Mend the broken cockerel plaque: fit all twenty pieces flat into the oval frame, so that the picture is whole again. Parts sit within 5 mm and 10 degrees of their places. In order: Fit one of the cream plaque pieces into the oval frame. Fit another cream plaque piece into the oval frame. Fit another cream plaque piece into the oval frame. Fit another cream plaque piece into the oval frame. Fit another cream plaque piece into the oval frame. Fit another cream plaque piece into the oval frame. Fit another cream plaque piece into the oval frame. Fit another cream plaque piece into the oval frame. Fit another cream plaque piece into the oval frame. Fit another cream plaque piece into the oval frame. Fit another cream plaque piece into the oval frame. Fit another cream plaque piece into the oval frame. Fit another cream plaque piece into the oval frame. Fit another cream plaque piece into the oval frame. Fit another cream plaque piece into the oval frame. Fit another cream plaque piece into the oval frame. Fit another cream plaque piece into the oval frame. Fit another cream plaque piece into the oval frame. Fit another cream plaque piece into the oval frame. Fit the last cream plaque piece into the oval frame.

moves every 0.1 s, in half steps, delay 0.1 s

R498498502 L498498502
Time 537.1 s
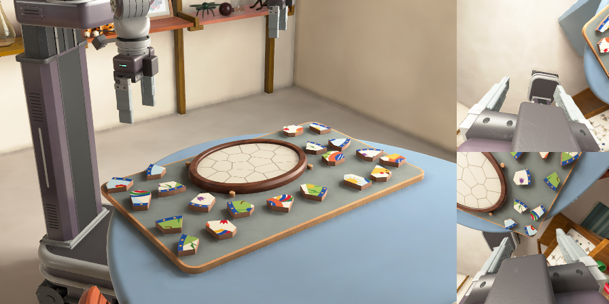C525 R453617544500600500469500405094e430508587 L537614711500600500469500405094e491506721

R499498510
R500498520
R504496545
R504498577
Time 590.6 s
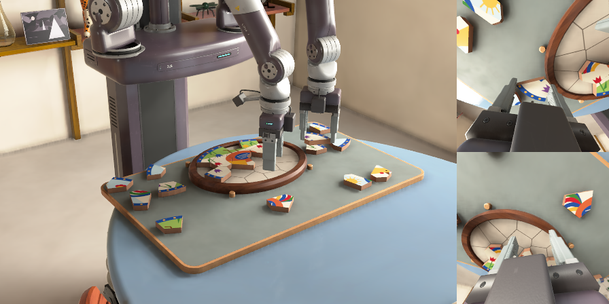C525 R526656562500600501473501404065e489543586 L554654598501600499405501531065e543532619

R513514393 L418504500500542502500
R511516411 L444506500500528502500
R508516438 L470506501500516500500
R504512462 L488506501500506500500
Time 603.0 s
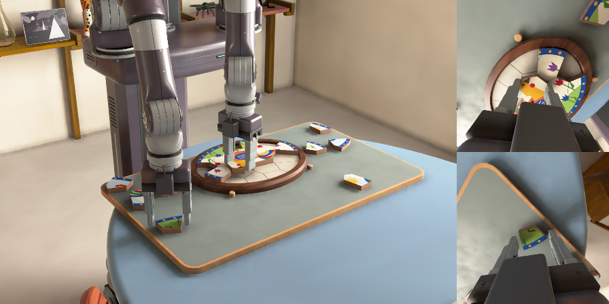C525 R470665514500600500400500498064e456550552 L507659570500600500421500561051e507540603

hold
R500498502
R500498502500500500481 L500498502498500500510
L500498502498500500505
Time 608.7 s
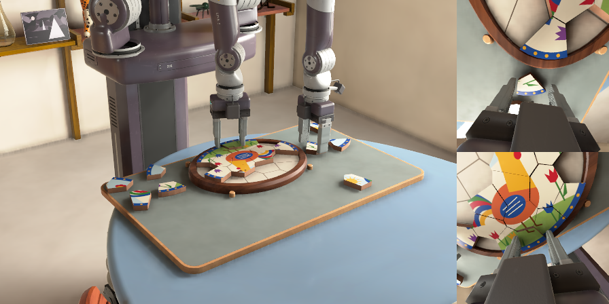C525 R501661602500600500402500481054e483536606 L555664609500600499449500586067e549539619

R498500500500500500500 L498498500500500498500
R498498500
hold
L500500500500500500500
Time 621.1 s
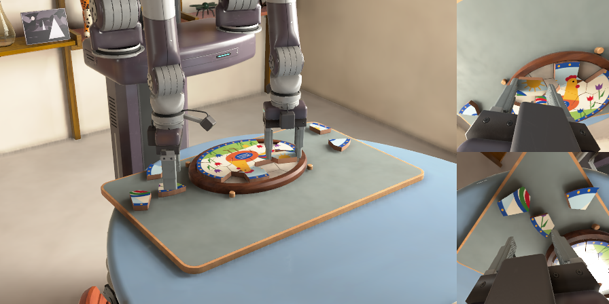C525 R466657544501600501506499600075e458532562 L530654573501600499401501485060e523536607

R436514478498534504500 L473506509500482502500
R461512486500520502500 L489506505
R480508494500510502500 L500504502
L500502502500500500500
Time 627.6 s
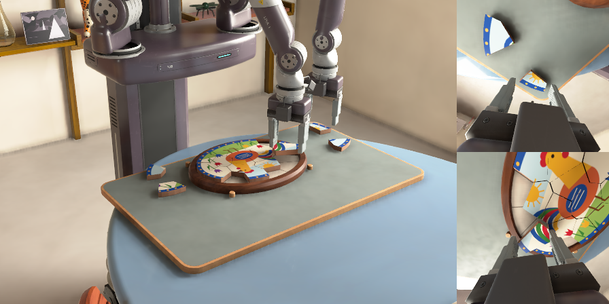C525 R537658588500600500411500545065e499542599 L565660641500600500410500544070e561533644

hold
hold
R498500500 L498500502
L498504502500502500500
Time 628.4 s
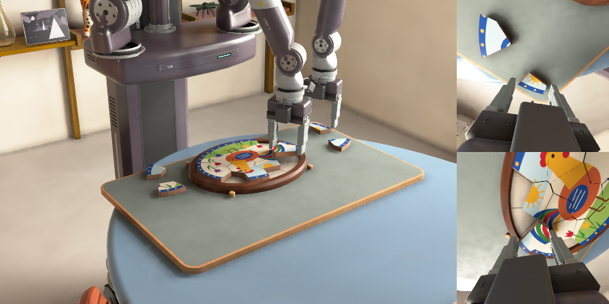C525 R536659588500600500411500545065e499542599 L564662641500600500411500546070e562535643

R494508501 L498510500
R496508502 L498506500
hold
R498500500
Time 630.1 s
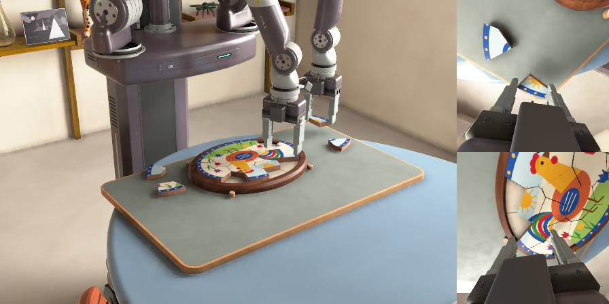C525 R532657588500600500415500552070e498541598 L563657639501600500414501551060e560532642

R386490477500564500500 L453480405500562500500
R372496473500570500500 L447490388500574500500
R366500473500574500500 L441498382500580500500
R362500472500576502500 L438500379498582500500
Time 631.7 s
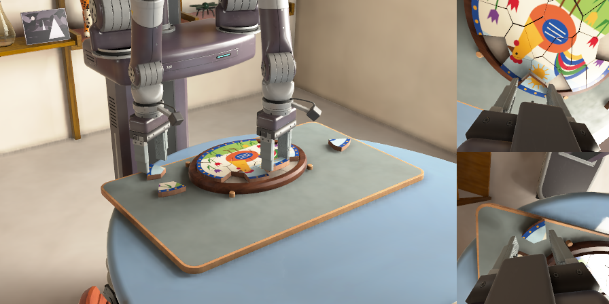C525 R455661572501600501547499588065e458533566 L528656567500600500558500582060e521540604

Re455500592
Re453500592
Re453500592
Re453500592
Re453500592
Re453500592
Re453500592
Re453500592
Re453500592
Re453500592 L502498504
R500498504
Re455502592
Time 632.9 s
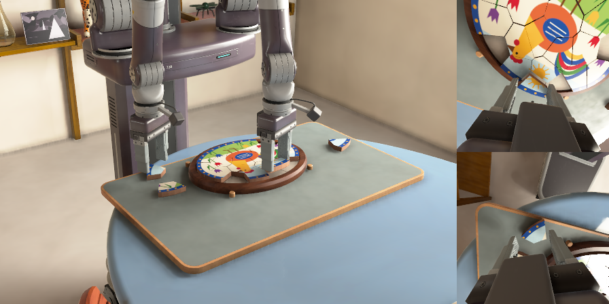C525 R455661572500600501547499588065e458533566 L528656567500600500558500582060e521541604

Re455502592
R500500502e441504613
Re441504613
Re441504613
Re441504613
Re441504613
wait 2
R500502502500502500500 L500500502
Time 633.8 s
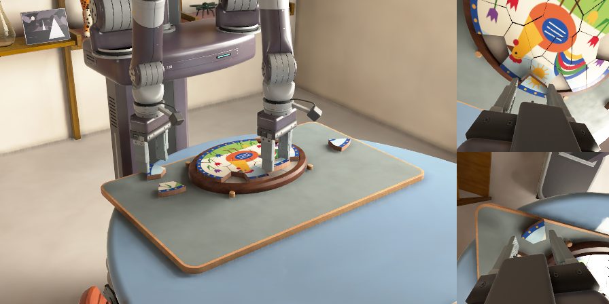C525 R455661572500600501547499588065e458533566 L528656567500600500558500582060e521541604

R500504502500504500500 L500502504500502500500
R500508502498504500500 L500502504
R500512502498504500500 L500504502
R500516504 L500508502
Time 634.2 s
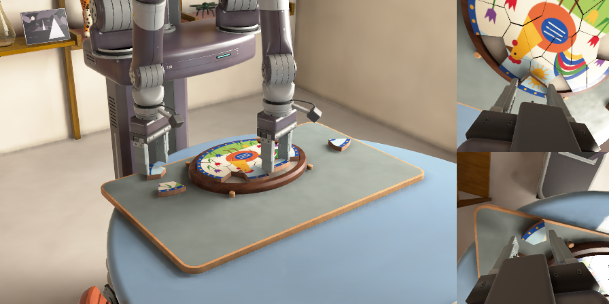C525 R455662572500600500549500587065e459535566 L528657567500600500558500581060e521541604

R500516502 L498510502
R500510502 L498508502
R500506502 L498506504
hold
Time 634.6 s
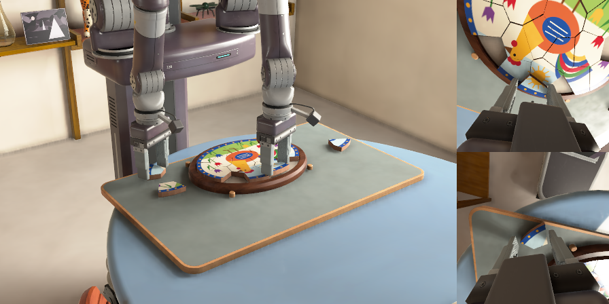C525 R455665572500600500550500587065e460538564 L528659567500600500558500581060e521543603

L500500502
hold
R500498502500500500481 L500500502500500500510
L500500504500500500505
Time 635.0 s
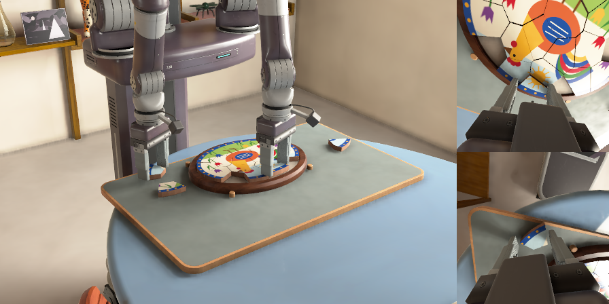C525 R455666572501600500550500587065e460539564 L528659567500600500558500581061e521543603

hold
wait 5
R502498500
hold
R502498502
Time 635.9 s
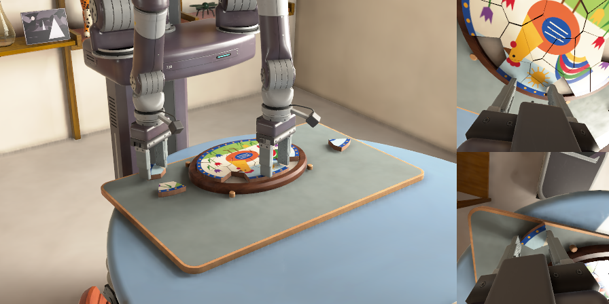C525 R455666572501600500550500587055e460539564 L528660567500600500558500581065e521543603

hold
hold
R500488502 L500492502
R500478502 L502488502
R504464500500496500500 L509480509500496500500
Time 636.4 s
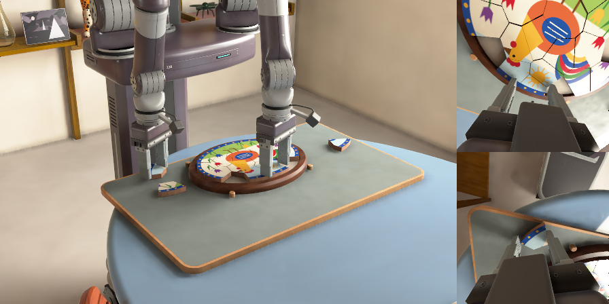C525 R455665572501600500550500587055e460538564 L528659567500600500558500581065e521543603

R512458499500490500500 L518476520500490500500
R533460493500470500500 L538478542500482500500
R558470486500450500500 L560484562500474500497
R580482480500432500500 L579490578500464500500
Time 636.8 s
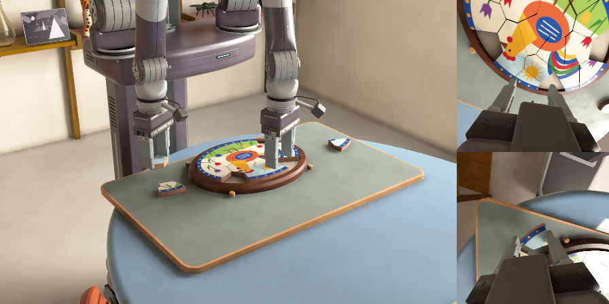C525 R458657571501600500541500591055e460530569 L532655571500600500553500585065e524539606

R589490477500422500500 L584496585500462500500
R568496483500438500500e546502499 L564498567500470500500e536492524
R541500488500458498500 L542500546500480498500
R527502493500470498500 L529498531500486498500
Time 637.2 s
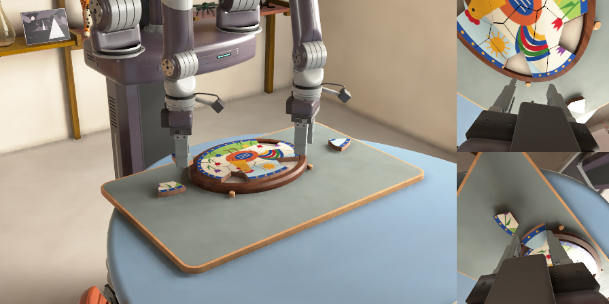C525 R475655567499600500493500600055e469528574 L547654587499600499530501595062e535534614

R527500493500474498500 L525498529502488500500
R529498493500474500500 L525498529502488500500
R529498493500474500500 L527500531500488500500
R523500494498478500500 L538502540500484498500
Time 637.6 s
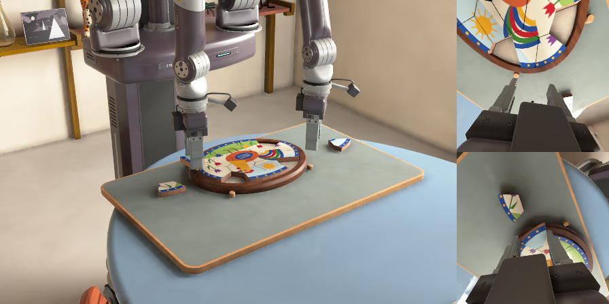C525 R481655565500600500472500596055e475528571 L553654593500600500521501598062e540533617

R510500499 L560506562500472498500
Re509500493 L562506564500472500500
Re507500491 L534502538500484500500
R498498502500500500500 L509500511
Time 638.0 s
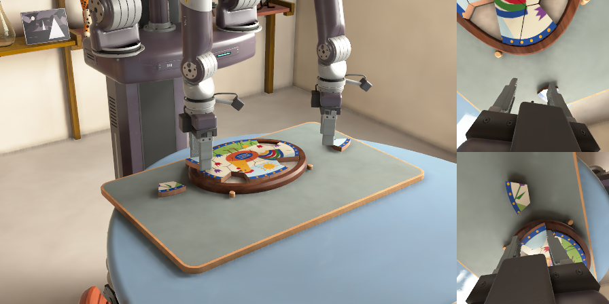C525 R484655564500600500463500593055e477528572 L564655604500600499505501600062e548534624

Re507500491
hold
hold
hold
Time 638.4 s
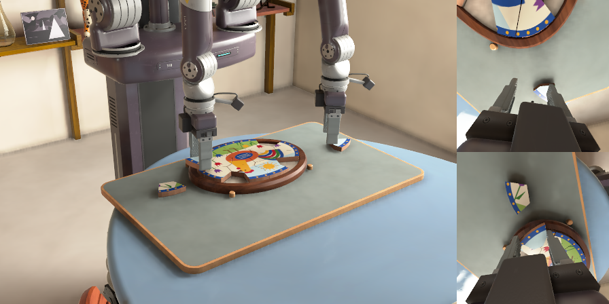C525 R484655564500600500463500593055e477528571 L566656605500600499503501600062e549534625

R498496502 L505500509500496500500
R500494502 L514502517500492500500
R504492500500494500500 L527506529500486500500
R514490497500486500500 L533510535500484498500
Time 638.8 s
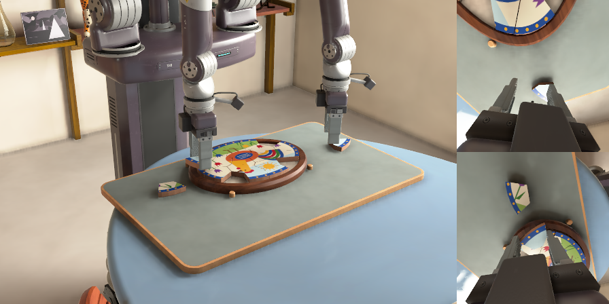C525 R484655564500600500463500593055e477528572 L567656606500600499500501600062e551534625

R535490491502468500500 L529512533500486498500
R558494486502448498500 L520510524500490500500
R572500483500434498500 L511506513500494500500
R572504481500432498500 L503502506
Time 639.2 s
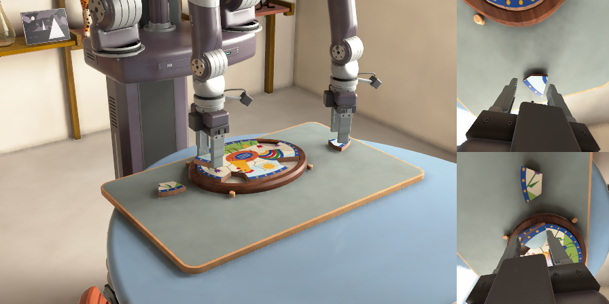C525 R492653562500600500443500582055e480528573 L573659612500600499490501599062e556536629

R562508482500444498500
R543514488500460498500
R523514494498478498500 L498498500
R508510497498490500500
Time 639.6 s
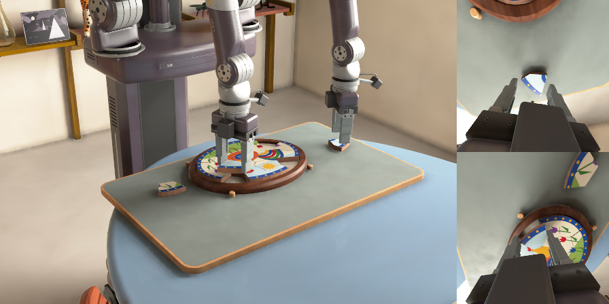C525 R505656558500600500415500553055e485533574 L574659613500600499489501599062e556536630

R500504500
R498502500
hold
hold
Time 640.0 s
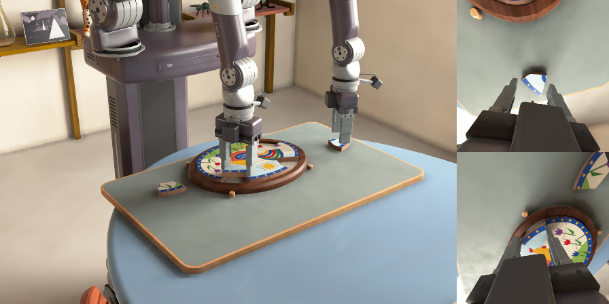C525 R506657558500600500413500549055e486534574 L574659613501600499489501599062e556537629

hold
R498498502
hold
R496498502 L496498500
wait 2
R498498500
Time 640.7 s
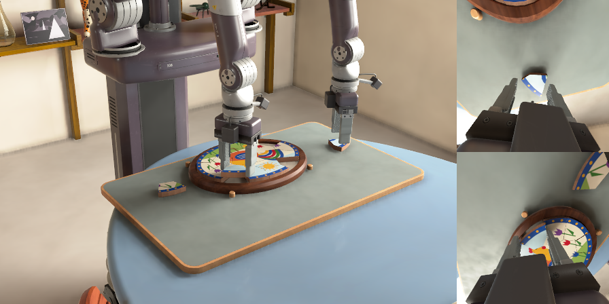C525 R506658558500600500413500549055e486534574 L574659613500600499489501599062e556537629

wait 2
R500500500 L498502502
L498504502
R500502500 L500510502
R500504500 L500514502
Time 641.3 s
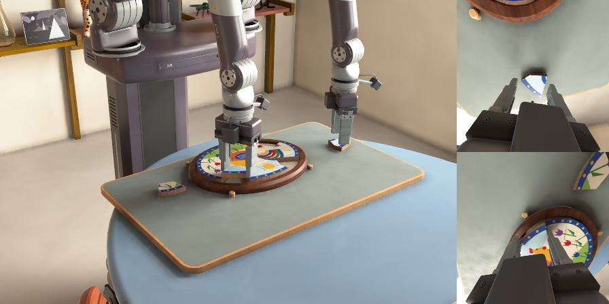C525 R506658557500600500413500549055e486535574 L574660613500600499489501599062e556537629

R500508502 L498516502
R500508504 L498514500
R498508504 L498510500
R498506502 L498506500
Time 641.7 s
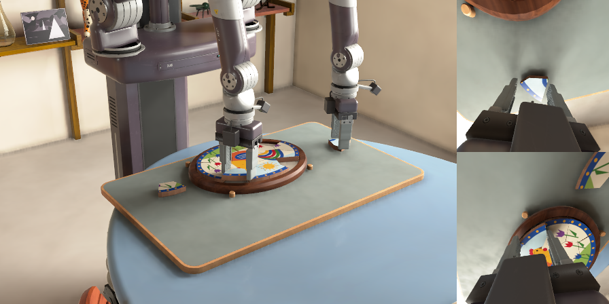C525 R506660558500600500413500549055e487536573 L574664613500600500489501599062e557540628

R498504502
R498502502
L500498502
hold
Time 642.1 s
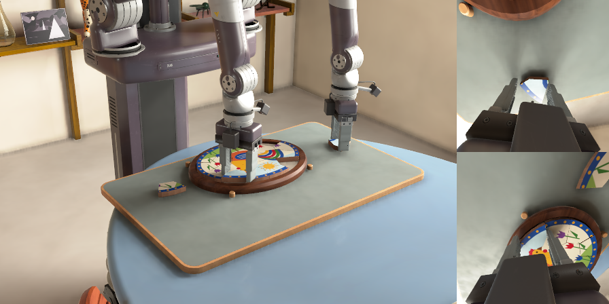C525 R506661558500600500413500549055e488537573 L574664613500600500489501599062e558541628

hold
R498498500500500500510 L498498500500500500482
R498498500500500500505
hold
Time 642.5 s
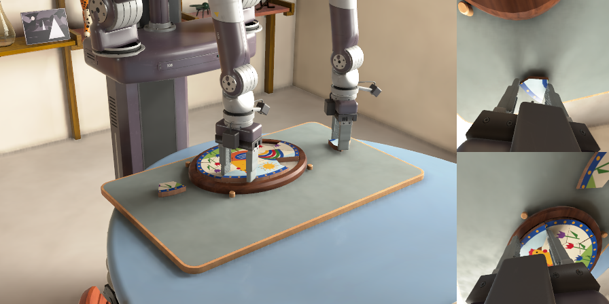C525 R506661558500600500413500549065e488537573 L574664613500600500489501599053e558541628

hold
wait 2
R498494502 L498488502
R498488502 L498478500
R490482501500492500500 L494464497
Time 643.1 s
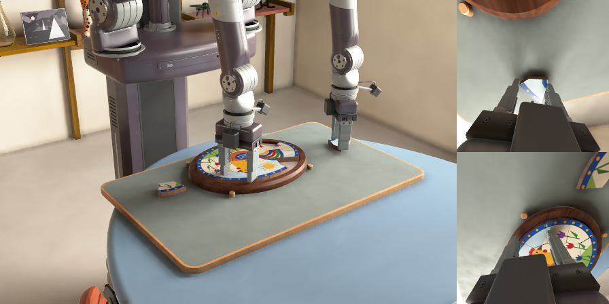C525 R506661558500600500413500549060e487537573 L574664613500600499489501599053e558540628

R476478498500478500500 L487456491
R453480491500454498500 L467458471
R429484489500432500510 L447468450500498500500
R411492485500414500500 L427482430500496500500
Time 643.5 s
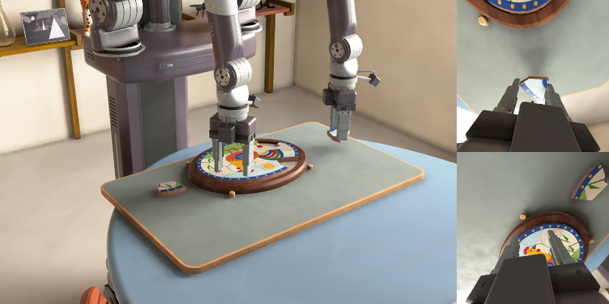C525 R501657557500600500406501533060e484533572 L571656610501600499489501599053e553534628

R401498484500404500500 L412492417500496500500
R401504482500402502500 L406498412500496502500
R403508484500404502500 L408498415500494502500
R415514488500416502500 L417500423
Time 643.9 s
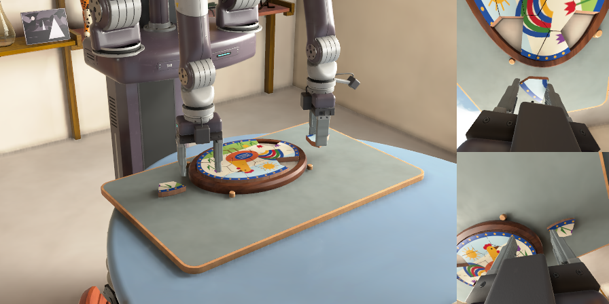C525 R482656554501600500405501468070e473530565 L554654594501600500486500599053e540533618

R431516491500432500500 L428502433498496502500
R452514493500450500500 L445506448
R473508491500468500500 L461506464
R488504495500486502500 L480508482
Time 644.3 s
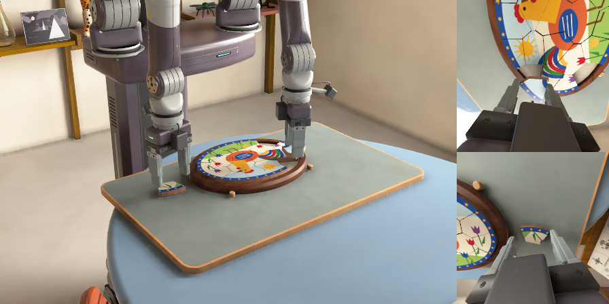C525 R467660552501600501433501426070e464532558 L539654580501600500483500599053e529536610

R498502498498496502500 L493506493498498500500
Re507502493
Re509500491 L500500502
Re509498489
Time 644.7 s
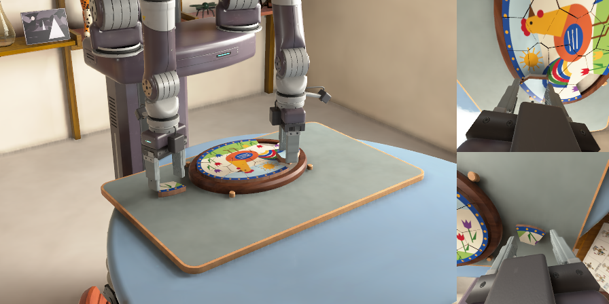C525 R466661551501600500438501421070e462534557 L536656577500600499482501598053e527537609

Re509500487 L500500502
Re509500487
Re509500487
Re509500487
Re507500487
R500498504 L502498502
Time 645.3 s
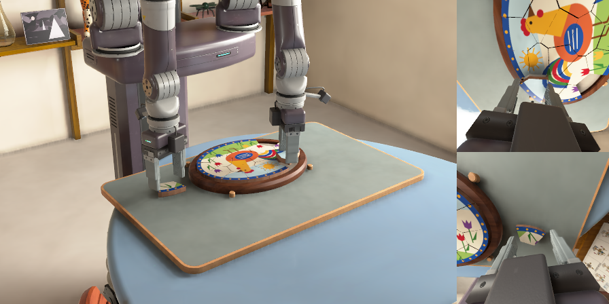C525 R466661551501600500438501421070e462533558 L536656577500600499482501598053e527538609

Re509500489
Re509500487
Re510500485
Re510500485
Re510500485
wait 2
R500502502 L502498504
R500504502500498500500 L502500504
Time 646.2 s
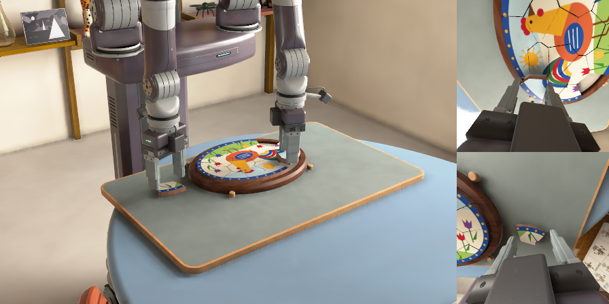C525 R466661551501600500438500421070e462533558 L536656577500600499482501598053e527538609

R500508502 L500502504
R500514502500498500500 L498506504
R500516502 L498508502
R500514502 L498508502
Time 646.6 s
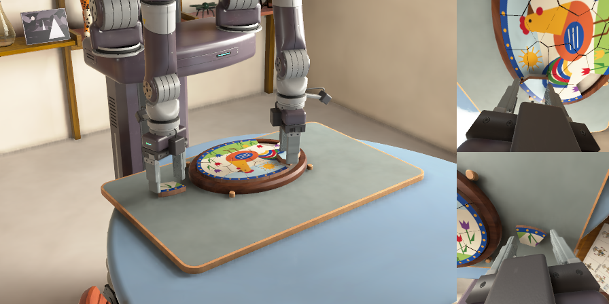C525 R466663551501600500439501421070e463536557 L536657578500600499482501598053e527538608

R500510502 L498506502
R500506502 L498506502
hold
L500502502
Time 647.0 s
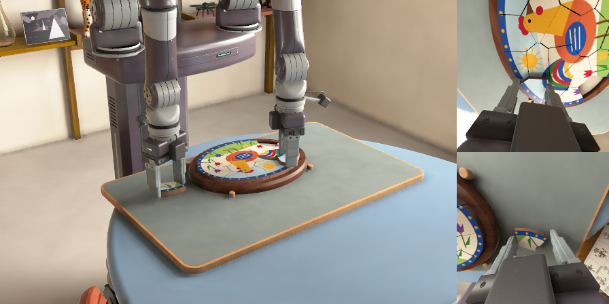C525 R466666551501600500439501421070e463538557 L536659577500600499482501598053e527540608

hold
R502498502500500500481 L500500504500500500510
L500498502500500500505
hold
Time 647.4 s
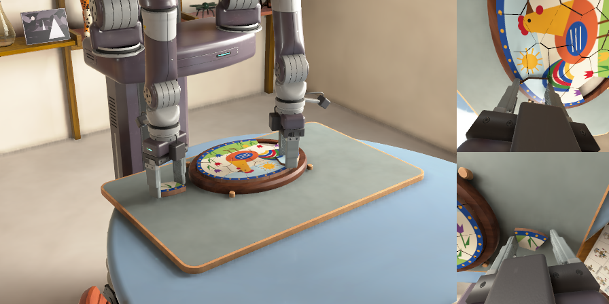C525 R466666551501600500439501421069e463538557 L536660578500600499482501598053e527540608

L500498502
hold
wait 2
R498490502 L500480502
R498478502e492482517 L502458504e500486504
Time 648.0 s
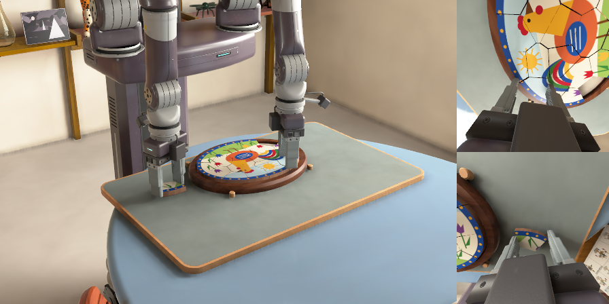C525 R466666551501600500439501421060e463538557 L536660578500600499482501598058e527540608

R501464506500496502500e491470531 L507432511500496500500e499478506
R511456513500488500500e499464534 L516418526500490500536e502434540
R531458529500466498500e516466538 L535422550498482500500e515432554
R550468547500444498500e534474546 L555442574500472500500e528446559
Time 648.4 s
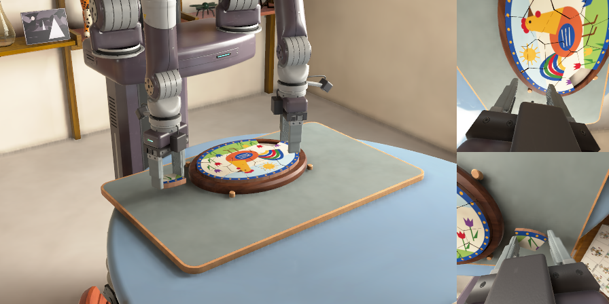C525 R467660552500600500442500418060e462533562 L538647580500600499479501598075e527530613

R568482563500424500500e551486555 L570468589502464500500e540462558
R579490574500408500500e562496562 L577486600502460500500e549474557
R585496579500402500500e562500568 L578496604502460500500e531490529
R586498581500400498500e559504572 L578498606500460500500
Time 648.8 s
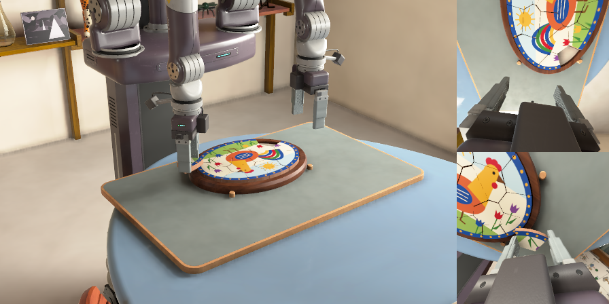C525 R480655564500600500490500400060e472529573 L551639597500600499457501590094e535521626

R586498583502400498500 L574498602500460500500
R584498583502400500500 L567500595502464500500
R586498581500398500500 L556500580502468498500
R587498579500400498500 L544500563502476498500
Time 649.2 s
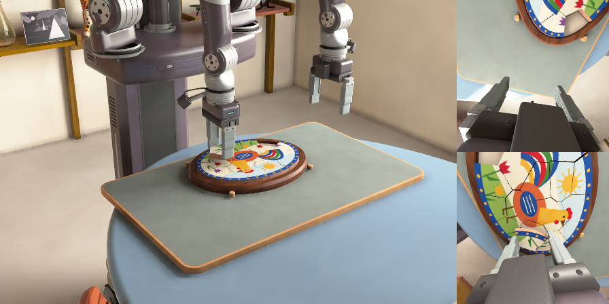C525 R497655581499600500559500419060e484529588 L566639617500600499434501575094e546519638

R584498581502402498500 L530498541502484498500
R583498579502404498500 L516498524502490498500
R573500572502412498500 L505498509
R564500563502422498500 L500498502
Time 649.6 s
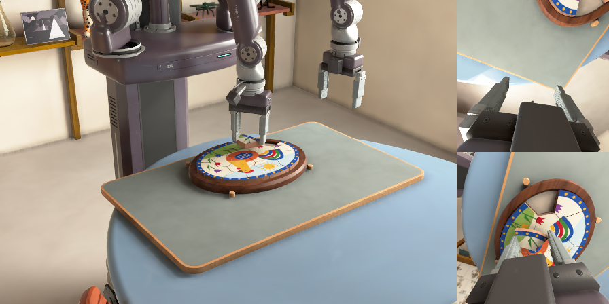C525 R515655597499600499597501477060e492532603 L574639627500600499425501566094e550519643

R550504547502440498500
R533506531500460498500
R516508518500478498500
R505504507
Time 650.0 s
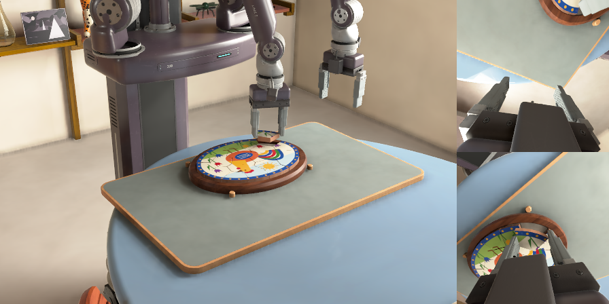C525 R526656607499600500598501521060e496536610 L574639627501600500424501565094e550519643

R500502502
R498500500
R498500500
hold
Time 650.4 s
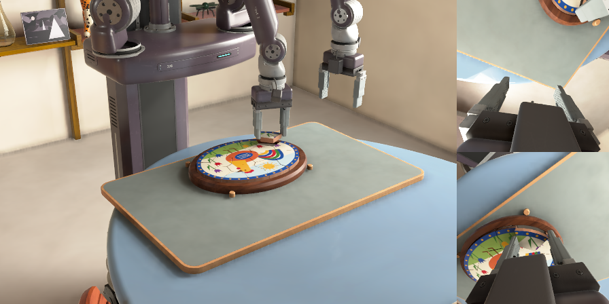C525 R527657608500600500597500525060e497537611 L574639627501600500424501565094e550519643

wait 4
L496498500
R496498500
hold
hold
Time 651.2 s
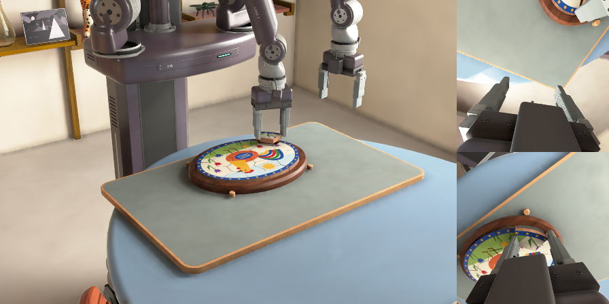C525 R527658608500600500597500525060e497537611 L574639627501600500424501565094e550519643

hold
R498498500
R498500500500498500500
R498502500
R498504500
R498506500
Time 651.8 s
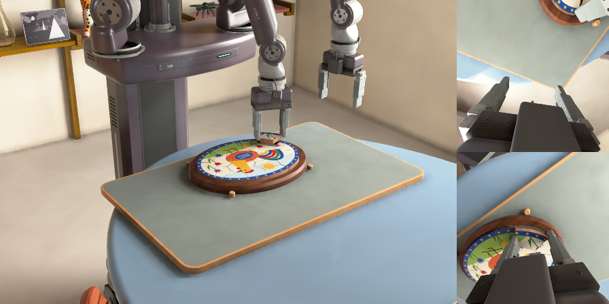C525 R527658607500600500597500526060e497537611 L574639627501600500424501565094e550519643

R498508498
R496508498
R496506498
R496504500
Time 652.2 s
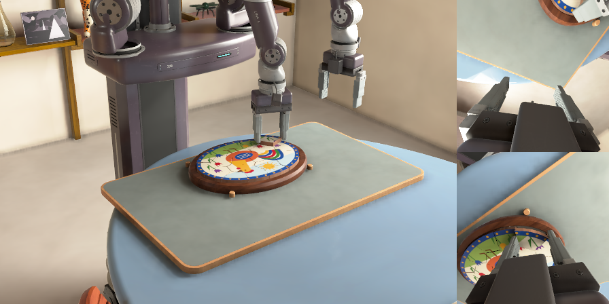C525 R527660607500600500597500526060e498539610 L574639627501600500424501565094e550519643

R498502500500500500510
R498500500500500500505
hold
hold
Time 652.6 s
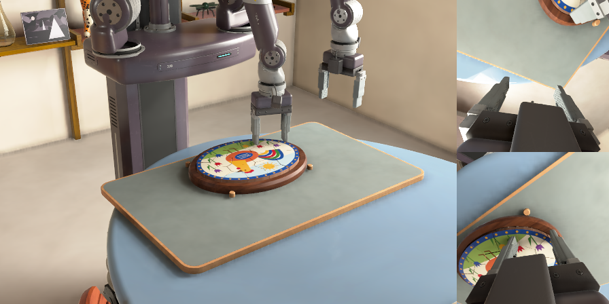C525 R527661607500600500597500526065e498539610 L574639627501600500424501565094e550519643

hold
hold
R498480502
R496458500500502498500
R487432491500506498500
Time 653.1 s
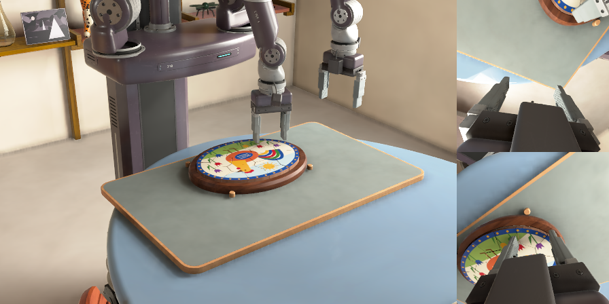C525 R527658607500600500597500526065e498538610 L574639627501600500424500565094e550519643

R474420477500516500529
R450426453500532502500
R427442426500548502500
R409468409500560502500
